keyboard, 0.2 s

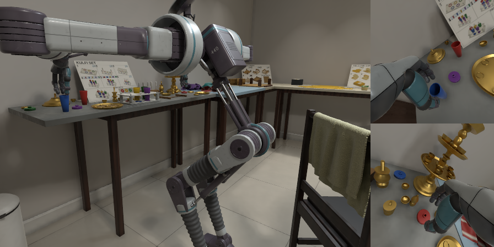R -6 154 2062, 0 100 2, -31 -2 95, 60, tips 21 18 153, 34 98 154, 9 98 155. L -615 119 1168, 0 100 -1, 76 0 -65, 57, tips 21 -19 153, 34 -96 154, 9 -97 154. Base. Camera 1047, 0 24 97, 100 0 0

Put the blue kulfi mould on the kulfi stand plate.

L> f16 x4 thumb 0 -4 0 index 1 3 0 middle 0 3 0
